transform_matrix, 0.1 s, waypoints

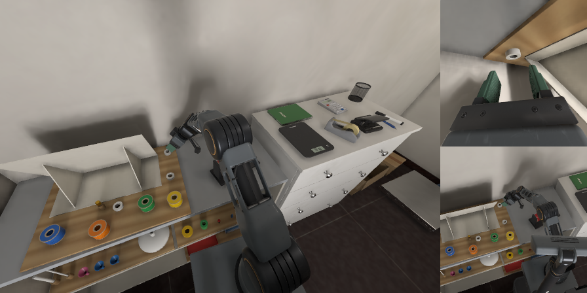R 654 187 79, 31 58 -76, -85 52 5, 54. Base. Camera 18 142 658, 67 -21 -71, -30 -95 0
matrix: -0.420 -0.854 0.306 0.654 -0.630 0.517 0.580 0.187 -0.653 0.051 -0.755 0.079; gripper: 0.054
base: 0.000 0.000 0.000

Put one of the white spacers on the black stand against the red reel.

matrix: -0.388 -0.868 0.310 0.657 -0.639 0.496 0.588 0.191 -0.664 0.030 -0.747 0.079
